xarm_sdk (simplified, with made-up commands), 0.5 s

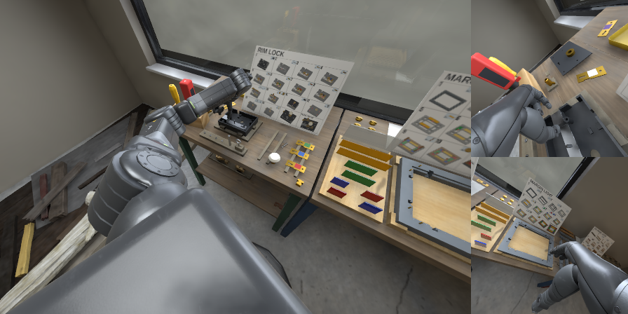R 409 -326 338, 0 0 -100, 100 0 0, 96, tips 15 -12 123, 21 106 124, 4 106 125, -13 107 122, -28 104 102. L 433 589 58, -2 1 -100, 27 -96 -1, 23, tips 15 -20 125, 16 -73 126, 7 -43 74, -10 -40 66, -21 -40 59. Base. Head 49 51. Camera 76 58 557, 36 47 -80, 75 -66 -5
right.set_servo_cartesian([408.6, -326.4, 337.5, -179.9, 0.0, 90.1])
right.set_gripper_position(850)
right.move_thumb(14.9, -12.0, 123.1)
right.move_index(21.1, 105.6, 124.2)
right.move_middle(3.9, 106.3, 125.3)
right.move_ring(-12.6, 106.7, 121.6)
right.move_little(-28.2, 104.4, 102.2)
left.set_servo_cartesian([433.5, 588.6, 57.5, -179.4, 1.2, 15.6])
left.set_gripper_position(201)
left.move_thumb(14.9, -20.5, 124.6)
left.move_index(15.6, -73.0, 125.6)
left.move_middle(6.5, -43.3, 73.8)
left.move_ring(-10.0, -40.2, 66.3)
left.move_little(-21.0, -39.6, 59.5)
base.move(0.0, 0.0, 0.0)
head.move(48.6, 50.7)

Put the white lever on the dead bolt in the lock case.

right.set_servo_cartesian([408.6, -326.5, 337.5, -179.8, 0.0, 90.1])
left.set_servo_cartesian([452.4, 535.8, 121.4, -179.5, 0.9, -7.7])
left.set_gripper_position(200)
left.move_thumb(15.6, -20.1, 124.6)
left.move_index(15.5, -72.9, 125.5)
left.move_middle(5.8, -43.5, 73.3)
left.move_little(-21.4, -39.6, 58.9)
